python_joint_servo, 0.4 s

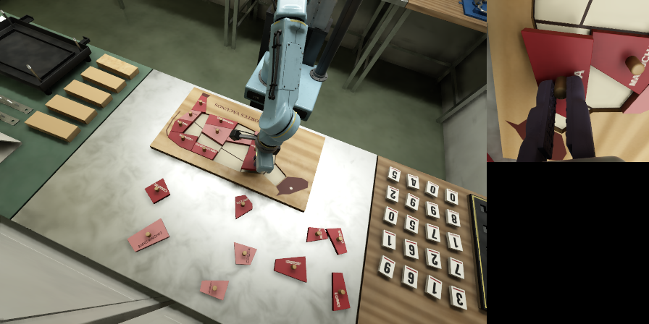R joints -1 34 16 98 -38 58 -100, 584 83 68, 6 -12 -99, -92 -39 0, 10. Torso joints 415. Base. Camera 960 121 697, -48 -10 -87, -38 92 10
arm.servo_j([-0.014, 0.601, 0.278, 1.708, -0.655, 1.008, -1.743])
arm.gripper.move(0.010)
torso.move(0.415)
base.move(0.000, 0.000, 0.000)

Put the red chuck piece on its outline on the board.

arm.servo_j([-0.016, 0.613, 0.275, 1.716, -0.656, 0.985, -1.729])
arm.gripper.move(0.000)
